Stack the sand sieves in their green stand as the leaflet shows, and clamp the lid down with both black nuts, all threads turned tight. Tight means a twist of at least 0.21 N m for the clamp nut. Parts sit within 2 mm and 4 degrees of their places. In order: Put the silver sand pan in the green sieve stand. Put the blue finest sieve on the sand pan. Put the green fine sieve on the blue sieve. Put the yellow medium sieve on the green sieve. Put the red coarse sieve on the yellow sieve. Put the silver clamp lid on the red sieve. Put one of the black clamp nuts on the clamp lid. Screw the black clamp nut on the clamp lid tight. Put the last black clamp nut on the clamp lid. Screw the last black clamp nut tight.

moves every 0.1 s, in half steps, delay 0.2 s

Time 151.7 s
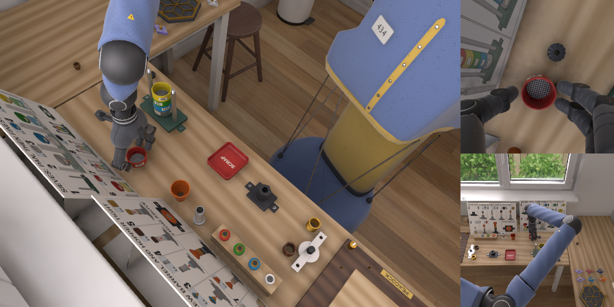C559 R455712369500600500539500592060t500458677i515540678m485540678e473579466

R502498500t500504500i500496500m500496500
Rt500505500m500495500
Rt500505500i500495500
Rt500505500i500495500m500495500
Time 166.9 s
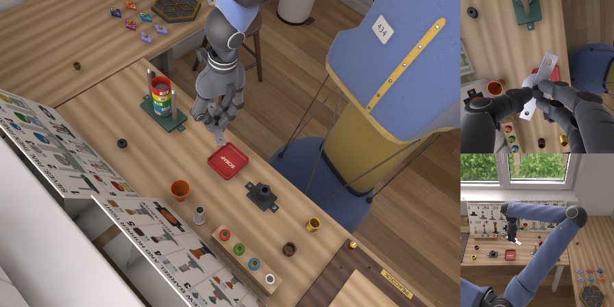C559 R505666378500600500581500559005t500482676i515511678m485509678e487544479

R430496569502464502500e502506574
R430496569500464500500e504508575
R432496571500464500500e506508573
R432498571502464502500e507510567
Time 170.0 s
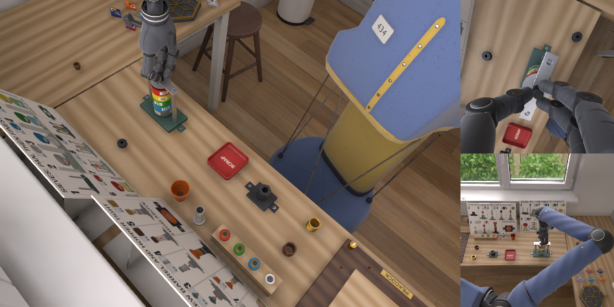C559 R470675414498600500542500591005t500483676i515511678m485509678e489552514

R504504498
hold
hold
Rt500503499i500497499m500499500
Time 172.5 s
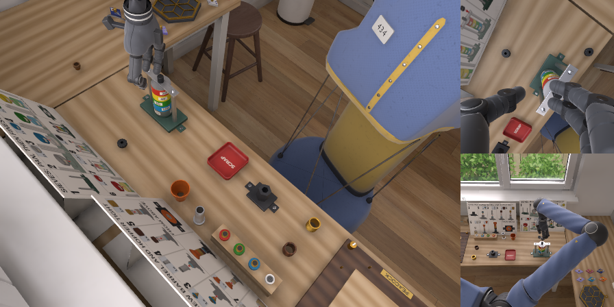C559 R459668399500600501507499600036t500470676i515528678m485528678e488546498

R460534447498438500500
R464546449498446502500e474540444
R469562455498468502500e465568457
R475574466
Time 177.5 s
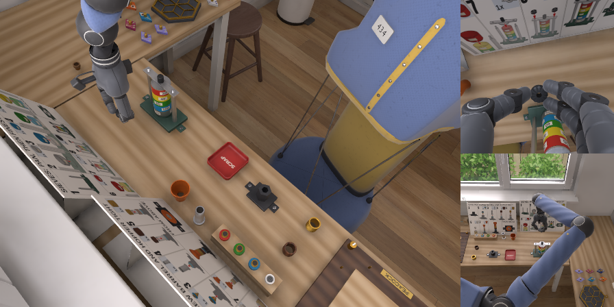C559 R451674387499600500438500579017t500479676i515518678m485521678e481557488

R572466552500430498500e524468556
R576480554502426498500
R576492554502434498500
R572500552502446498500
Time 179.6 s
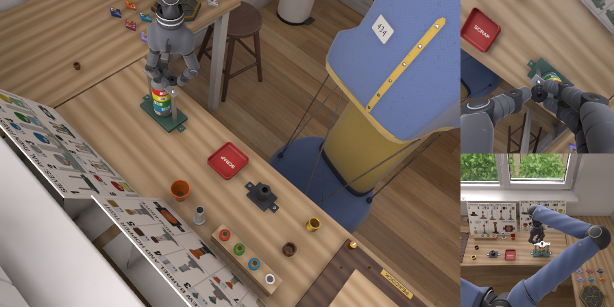C559 R480671406500600500401500512017t500479676i515518678m485521678e488550508

R504506494
R504506494
R502506496
R502508498
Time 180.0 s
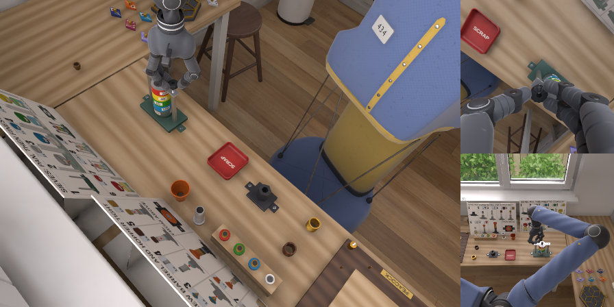C559 R480673405500600500401500512017t500479676i515518678m485521678e487551507

R502508498
R502506498
R504506498
R504506500
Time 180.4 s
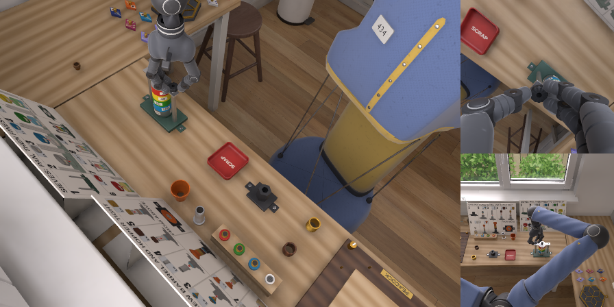C559 R480675404500600500401500512017t500479676i515518678m485521678e486552506

hold
R504496500
hold
hold
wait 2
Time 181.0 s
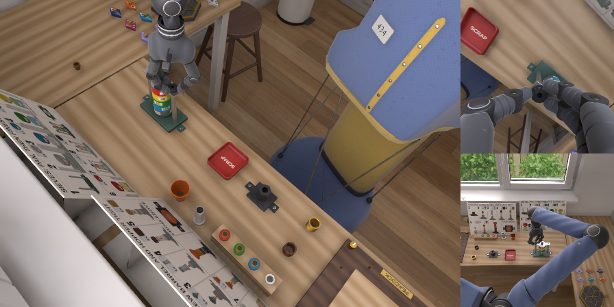C559 R480676404500600500401500512017t500480676i515518678m485522678e486552506

hold
R502498500500534500500t500507498i500495499m500492498
R502498500500568500500t500508497i500494498
R502498500502584500500m500491497e492516501
R502498500502590500500i500493498
R502498498500594500500e494516504
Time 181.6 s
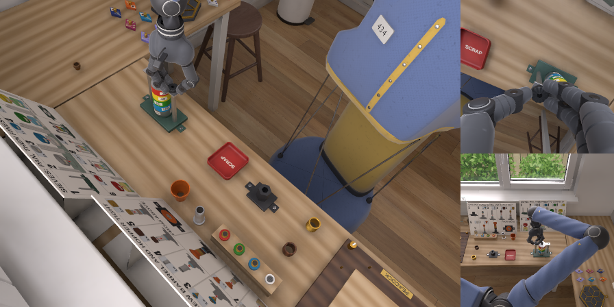C559 R480676404500600500419500559016t500481676i515518678m485521678e485555507

R504498500500596500500
R504498500502596500500
R504498500502598500500e494516502
R504498500500598502500
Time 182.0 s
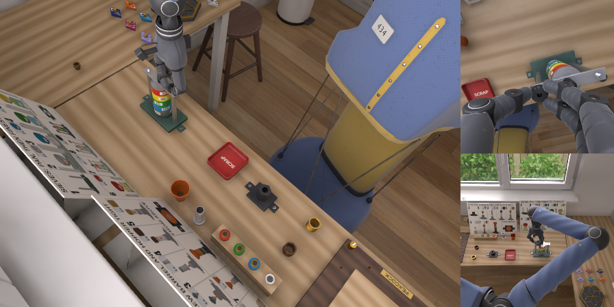C559 R479676404500600500469500595016t500481676i515518678m485521678e484558507

R506498500500596502500
R506498500500598500500e494516502
R506498500502598498500
R506498498502596500500
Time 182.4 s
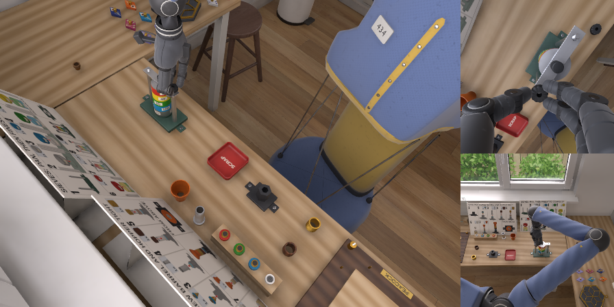C559 R479676404499600500550501586016t500480676i515517678m485520677e483561509

R506498498500596500500t500509497i500495498m500494498e494518504
R506498498500596500500
R506498498500594500500e496516504
R506498498500592500500
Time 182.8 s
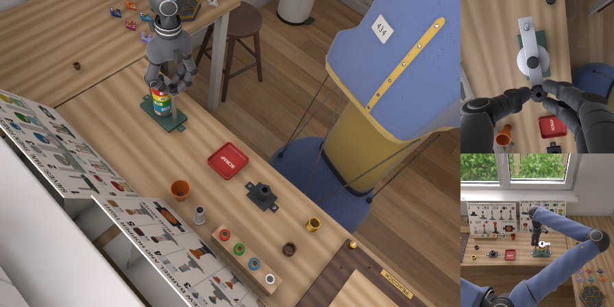C559 R478676405499600500595500531016t500480676i515517678m485520677e482563509

R506498498500592500500e496516504
R506498496500594500500
R506498496500594500500e496512504
R506498496500592500500
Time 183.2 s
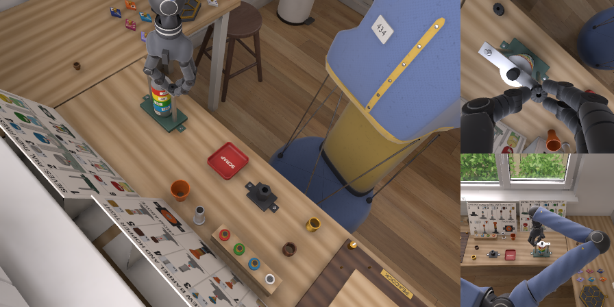C559 R479676405499600500592501462016t500479676i515517678m485519677e481566510

R506498496500590500500e498506502
R504498496500590500500e506484498
R504498496500592500500e506484500
R504498496500592500500
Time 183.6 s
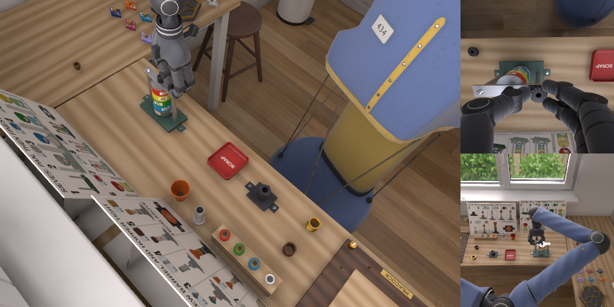C559 R479676406500600500554501416016t500479676i515516677m485519677e482565510

R504498496500592500500
R504498496500594500500e496514506
R504498496500594502500
R504498496500592502500
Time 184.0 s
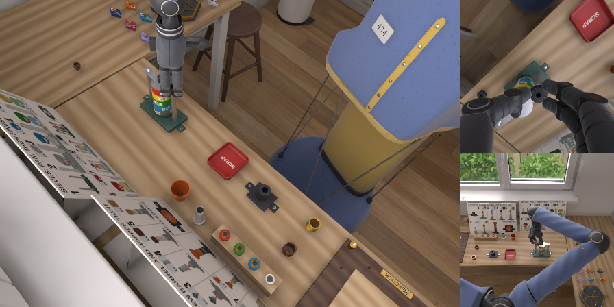C559 R480676405500600501478501403016t500479676i515516677m485519677e481566510

R504498496500592500500e496516506
R504498498500590500500t500505498i500498499m500497499e502496502
R504498498500584502500t500499500i500499500m500499500e502494502
R504496498t500498500i500501500m500501500
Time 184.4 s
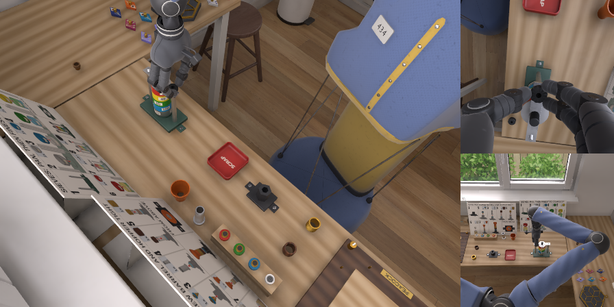C559 R480676405500600501426500433016t500480676i515517678m485520677e481567510

R502492500500478500500t500497500i500503500m500502500
R502490500500430500500m500502500e504494506
R502490500498410500500t500498500e508486505
R502492500500406500500t500499500e504492502
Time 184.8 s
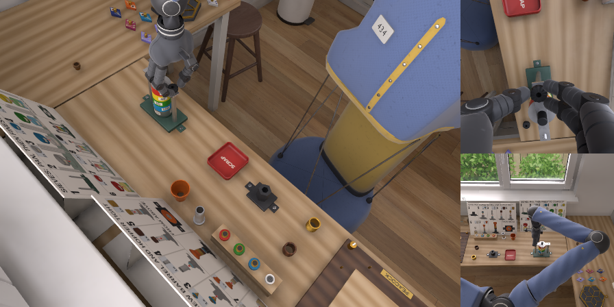C559 R480675405499600500430500429022t500477676i515519678m485522678e481565510

R500494500500406500500i500503500e502496500
R500498500500406498500
R500498500500406500500i500503500e504490498
R500498498500406500500
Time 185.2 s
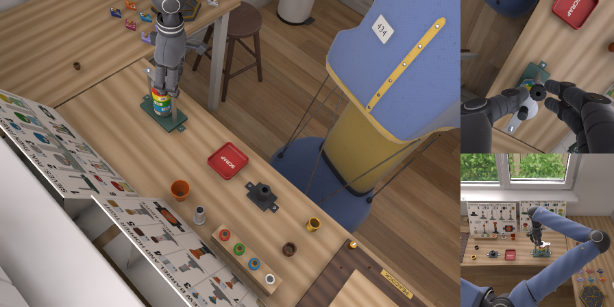C559 R480675405500600500495500400024t500476676i515522678m485523678e482563510

R502496498500406500500e504490498
R502496498500404500500
R502496498500404500500e502494498
R500498498500406500500e504490498
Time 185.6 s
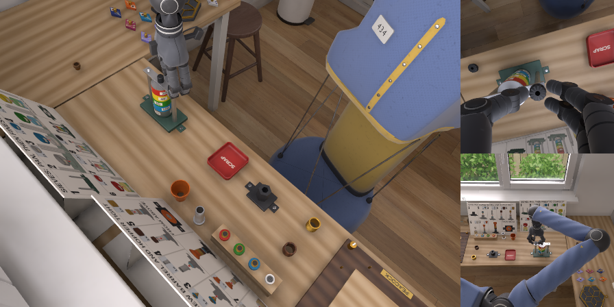C559 R479674405500600500570500429025t500476676i515523678m485523678e483560509

R500498498500406500500
R502496498500406500500e504490498
R504496498500406500500
R504496496500406500500e502492498
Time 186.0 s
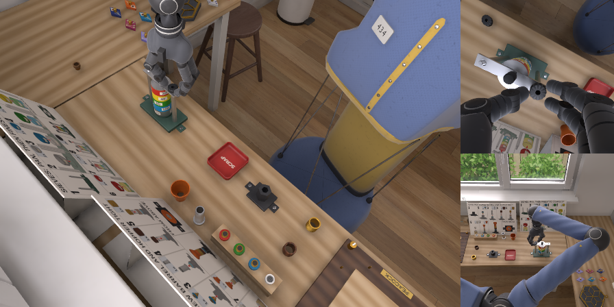C559 R479675405500600500599500484025t500476676i515523678m485523678e485557508

R502498496500406500500e504488496
R502498498500406500500
R504498498498406500500e506488500
R504496498498406500500
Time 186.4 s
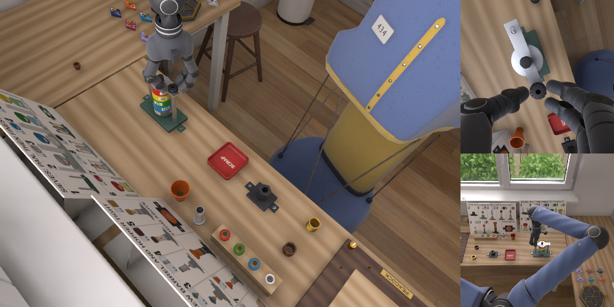C559 R479675404500600501584500554025t500476676i515523678m485523678e486554506

R504496498500406500500
R504498498500406500500e504490494
R504496498500406500500
R504496498500404500500
